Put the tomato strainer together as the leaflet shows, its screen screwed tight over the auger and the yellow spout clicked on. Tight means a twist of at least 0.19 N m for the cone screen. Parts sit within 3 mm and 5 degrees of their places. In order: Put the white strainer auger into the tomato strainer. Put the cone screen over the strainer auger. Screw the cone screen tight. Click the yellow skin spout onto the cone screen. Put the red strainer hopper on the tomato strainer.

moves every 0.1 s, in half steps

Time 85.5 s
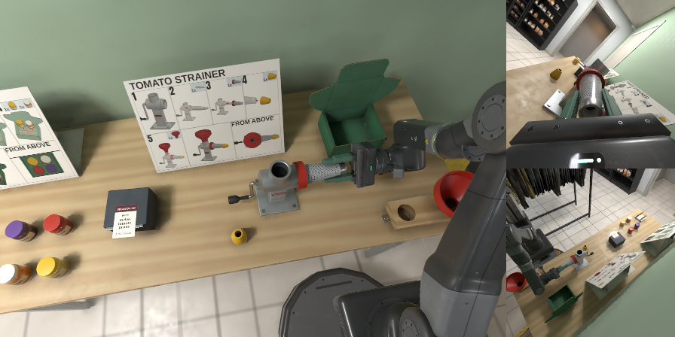C564 R541676331401499483489427567042e592587309

R499500498446500490500
R499500498444500491500
R499500498443498489500
R498500497444500488500
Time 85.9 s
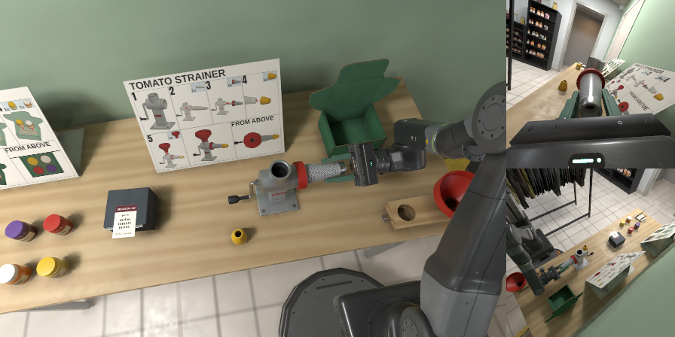C564 R541676331402500483484457589042e592587309

R498500497446500490500
R498498497450500492500
R496498498465500495500
hold
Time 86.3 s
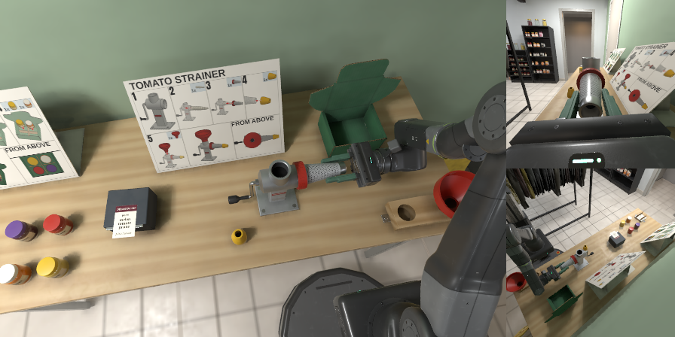C564 R541676331401500483483490598041e593587309

hold
R495498497498500501524
hold
hold
